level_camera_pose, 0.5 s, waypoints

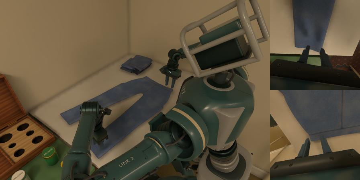R 231 629 901, -1 100 -1, -73 0 69, 34. L -158 631 443, 0 100 0, 70 0 -72, 34. Base. Camera 1465, 0 60 80, 100 -1 0
R558657475499600499427500569034 L460658361500600500570500428034 B500500500

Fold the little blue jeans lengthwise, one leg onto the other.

R558666476499600499430500572034 L461666359500600500572500431034
